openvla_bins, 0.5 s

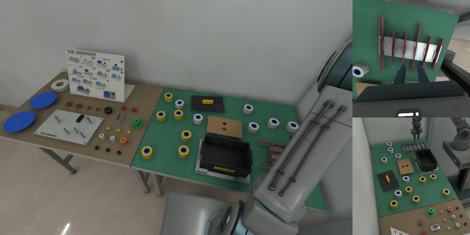R 501 175 701, 0 64 76, 2 76 -64, 29. Base. Camera 1571, 0 -65 -76

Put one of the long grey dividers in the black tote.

143 157 148 127 156 163 68 128 128 128
